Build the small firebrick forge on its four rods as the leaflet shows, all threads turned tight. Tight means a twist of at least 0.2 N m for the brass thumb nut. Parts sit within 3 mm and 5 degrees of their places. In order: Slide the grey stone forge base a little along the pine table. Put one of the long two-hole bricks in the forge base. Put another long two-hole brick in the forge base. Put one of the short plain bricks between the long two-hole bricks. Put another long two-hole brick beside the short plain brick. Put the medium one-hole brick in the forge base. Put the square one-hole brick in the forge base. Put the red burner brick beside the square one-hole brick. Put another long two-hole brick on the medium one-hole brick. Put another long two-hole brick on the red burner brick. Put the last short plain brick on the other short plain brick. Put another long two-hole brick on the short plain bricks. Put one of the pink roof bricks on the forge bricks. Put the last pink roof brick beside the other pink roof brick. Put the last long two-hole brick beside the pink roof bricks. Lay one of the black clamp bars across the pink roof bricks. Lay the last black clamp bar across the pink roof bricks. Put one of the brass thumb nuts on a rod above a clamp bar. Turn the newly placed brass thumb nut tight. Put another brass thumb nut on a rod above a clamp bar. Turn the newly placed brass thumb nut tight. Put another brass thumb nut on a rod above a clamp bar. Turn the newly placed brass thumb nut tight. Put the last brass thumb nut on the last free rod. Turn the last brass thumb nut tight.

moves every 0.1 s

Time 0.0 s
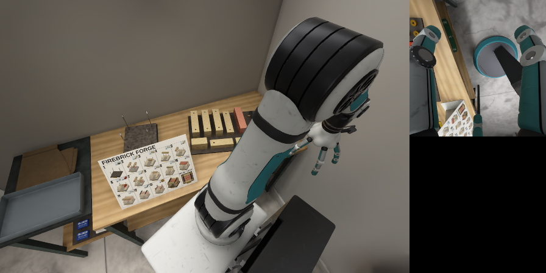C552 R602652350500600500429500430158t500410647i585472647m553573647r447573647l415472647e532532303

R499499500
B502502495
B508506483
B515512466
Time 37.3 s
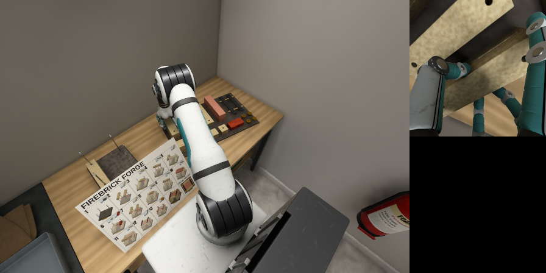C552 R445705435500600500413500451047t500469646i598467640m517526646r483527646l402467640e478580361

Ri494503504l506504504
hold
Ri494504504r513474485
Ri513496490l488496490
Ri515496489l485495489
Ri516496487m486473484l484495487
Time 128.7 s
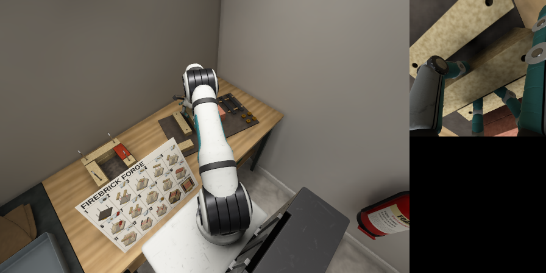C552 R479705455500600500587500549052t500466647i610465632m520528647r480527647l387463629e495588369

Rt500533480i496501503m482475484r517476484l506502505
Ri494502505m484476485l506502505
Ri494502505m485475485r515476485l506502505
Rt500531482i494502505l506502505
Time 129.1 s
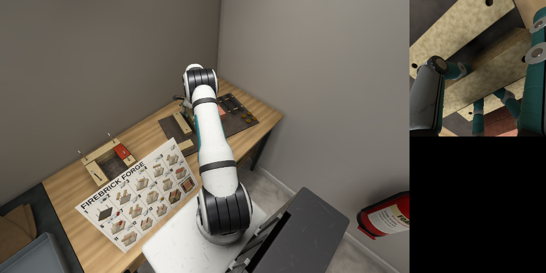C552 R480706454500600500587500549047t500469645i605466636m517526646r483526646l394466635e495588369

Rl506502504
Rr514475486l506502504
Rl506502504
Rm486474485l506502504
hold
R501497499l506503504
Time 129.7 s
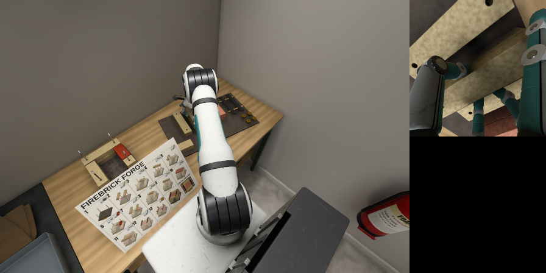C552 R480706454500600500587500549047t500469645i602466638m517526646r483527646l400466639e495588369

hold
Rr513474485l506503504
R500498498
hold
Ri506498495l493498495
Ri510497491l487496490
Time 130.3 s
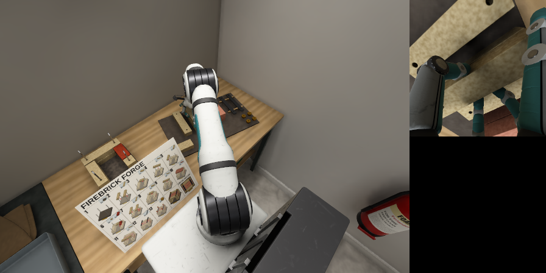C552 R480705454500600500587500549047t500469645i603466638m517526646r483526646l402466640e495588369

Ri513496488l485496488
Ri508498493l486497488
Ri501500499m487474485l494499495
Ri497501503l501500500
